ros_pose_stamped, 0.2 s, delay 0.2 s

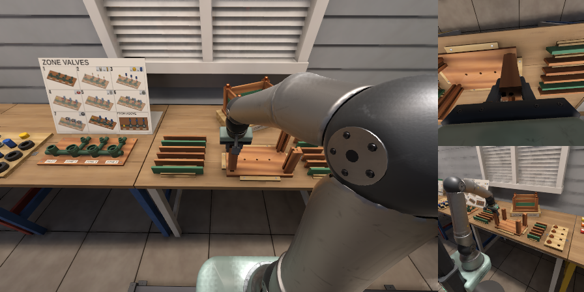R 470 97 974, 25 0 -97, 0 100 0, 36. Base. Camera 14 151 1446, 71 1 -71, 1 -100 0
pose: {position: {x: 0.4701, y: 0.0966, z: 0.9740}, orientation: {x: 0.000, y: 0.992, z: 0.002, w: 0.128}}
gripper: {position: 0.0357}
base: {forward: 0.0000, left: 0.0000, turn_left: 0.000}

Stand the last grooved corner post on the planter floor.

pose: {position: {x: 0.4700, y: 0.0952, z: 0.9594}, orientation: {x: 0.000, y: 0.992, z: 0.002, w: 0.129}}
gripper: {position: 0.0256}
